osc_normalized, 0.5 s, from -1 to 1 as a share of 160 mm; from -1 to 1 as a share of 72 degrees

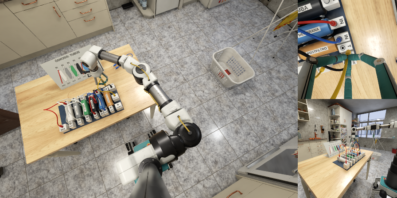R 672 75 150, 0 0 -100, 65 -76 0, 1, tips 0 -8 201, 6 4 201, -4 5 200. Base. Camera 48 -28 1121, 32 -16 -93, -44 -90 0

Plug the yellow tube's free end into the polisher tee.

[-0.020, 0.003, -0.015, 0.000, 0.000, 0.015, 0.71, 0.000, 0.000, 0.000, 0.000, 0.000, 0.000, 0.000, 0.000, 0.000, 0.000, 0.000, 0.000]
